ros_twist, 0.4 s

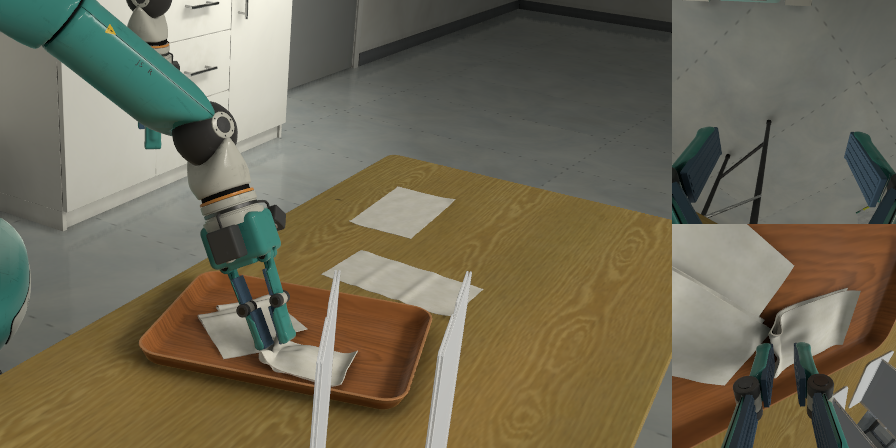R 493 -445 766, 27 -44 -86, 76 -45 47, 16. L 420 150 800, 0 0 -100, 0 100 0, 96. Camera 267 -1329 1280, 29 88 -38, 96 -28 7

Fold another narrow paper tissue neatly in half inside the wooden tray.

right_twist: {linear: {x: -0.020, y: 0.035, z: 0.058}, angular: {x: -0.01, y: 0.01, z: 0.06}}
right_gripper: {position: 0.022}
left_twist: {linear: {x: 0.000, y: 0.000, z: 0.000}, angular: {x: 0.00, y: 0.00, z: 0.00}}
left_gripper: {position: 0.096}
